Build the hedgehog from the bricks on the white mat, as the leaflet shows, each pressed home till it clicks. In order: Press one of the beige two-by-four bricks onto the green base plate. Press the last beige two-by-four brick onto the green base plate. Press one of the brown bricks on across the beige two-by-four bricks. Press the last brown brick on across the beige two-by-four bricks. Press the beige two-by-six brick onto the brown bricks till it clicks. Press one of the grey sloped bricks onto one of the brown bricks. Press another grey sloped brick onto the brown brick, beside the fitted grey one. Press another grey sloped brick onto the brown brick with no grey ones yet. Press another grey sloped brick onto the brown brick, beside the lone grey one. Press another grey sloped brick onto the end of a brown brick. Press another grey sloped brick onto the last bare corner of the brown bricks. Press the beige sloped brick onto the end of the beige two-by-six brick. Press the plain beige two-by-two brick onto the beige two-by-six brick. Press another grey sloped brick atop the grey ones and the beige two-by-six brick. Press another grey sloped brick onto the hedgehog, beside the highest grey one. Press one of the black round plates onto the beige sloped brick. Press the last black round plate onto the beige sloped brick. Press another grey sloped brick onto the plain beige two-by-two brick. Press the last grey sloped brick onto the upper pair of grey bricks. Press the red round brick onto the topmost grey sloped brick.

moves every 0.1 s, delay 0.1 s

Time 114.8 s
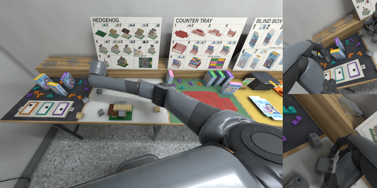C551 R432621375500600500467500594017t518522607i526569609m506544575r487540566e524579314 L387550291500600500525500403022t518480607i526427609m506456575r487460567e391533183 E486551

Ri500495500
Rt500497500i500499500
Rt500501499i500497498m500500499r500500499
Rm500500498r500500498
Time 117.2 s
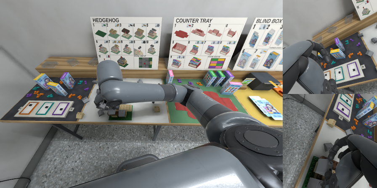C551 R465602309528596500406527522014t517525608i526566610m506545564r487542557e556585318 L387550291500600500525500403022t518480607i526427609m506456575r487460567e391533183 E486551

R501502497
R500501500499500500500
hold
R500500501
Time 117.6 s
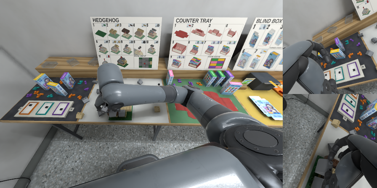C551 R465603308529596500406528521014t517525608i526566610m506545564r487542557e556585317 L387550291500600500525500403022t518480607i526427609m506456575r487460567e391533182 E486551

R501500506499499500500
R501500510499497500500
R501505508499498499500
R500510503
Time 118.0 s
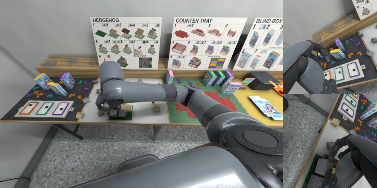C551 R465603311529596499406529519014t517525608i526566610m506545564r487542557e557585317 L387550291500600500525500403022t518480607i526427609m506456575r487460567e391533182 E486551

R500511501
R501509502
R501507502
R501505501
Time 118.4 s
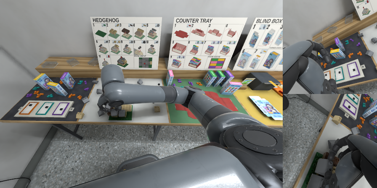C551 R466608312530596499406529519014t517525608i526566610m506545564r487542557e558586317 L387550291500600500525500403022t518480607i526427609m506456575r487460567e391534183 E486551

R500503500t502511495m500500499r500501499
R500502500
R501502500
R502501500
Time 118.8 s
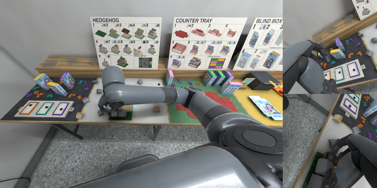C551 R466608312529596499406529519014t517525608i526566610m506545563r486543556e558587316 L387550291500600500525500403022t518480607i526427609m506456575r487460567e391534183 E486551

hold
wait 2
Rt501509497i499491496
Rt501503499i500497499
Rt500499500i500501500
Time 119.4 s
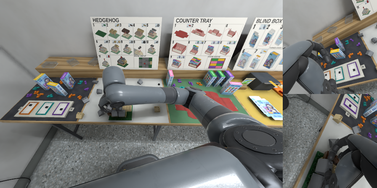C551 R466609312529596499406529519014t517525608i526566610m506545563r486543556e559587316 L387550291500600500525500403022t518480607i526427609m506456575r487460567e391534183 E486551

Rt500498500
Rt500497500i500503500
Rt500495501i501506500m500500502r500499502
Rt500496500i501506500m500499505r500499505
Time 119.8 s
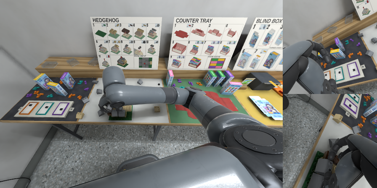C551 R466609312530596499406529519018t517522608i526568610m506545563r486543556e559587316 L387550291500600500525500403022t518480607i526427609m506456575r487460567e391533182 E486551

Rt500498499m500500506r500499505
Rm500500506r500499505
Rm500500506r500499505
Rm500499505r500499505
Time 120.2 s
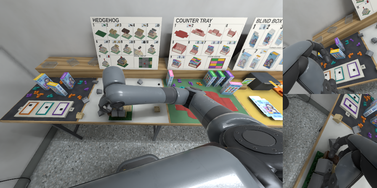C551 R466609312530596499406529519023t517519608i526573610m506545570r487541562e559587316 L387550291500600500525500403022t518480607i526427609m506456575r487460567e391533183 E486551

Ri500500499r500499504
R500499500
R500494500500500501500m500500501
R498489501500500502500
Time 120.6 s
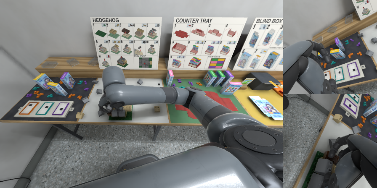C551 R466608312529596499406529519022t517519608i526573609m506544574r487540567e559587316 L387550291500600500525500403022t518480607i526427609m506456575r487460567e391533182 E486551

R494490502501500507500
R491496503501500511500
R493503503501501510500
R495509501501501507500
